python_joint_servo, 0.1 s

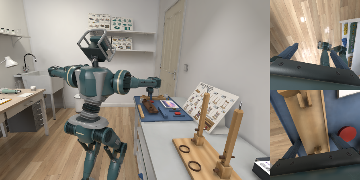R joints 82 39 -88 63 -94 84 89, 581 -298 19, 0 0 -100, -90 -44 0, 104. L joints 98 82 -88 128 97 -97 46, 330 332 135, 0 0 -100, 0 -100 0, 110. Torso joints 320. Base. Camera -822 -614 514, 91 32 -28, 34 -94 3
right.servo_j([1.427, 0.672, -1.540, 1.108, -1.646, 1.468, 1.555])
right.gripper.move(0.104)
left.servo_j([1.713, 1.438, -1.542, 2.241, 1.692, -1.692, 0.811])
left.gripper.move(0.110)
torso.move(0.320)
base.move(0.000, 0.000, 0.000)

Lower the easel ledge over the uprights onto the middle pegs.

right.servo_j([1.426, 0.672, -1.541, 1.108, -1.647, 1.467, 1.554])
right.gripper.move(0.064)
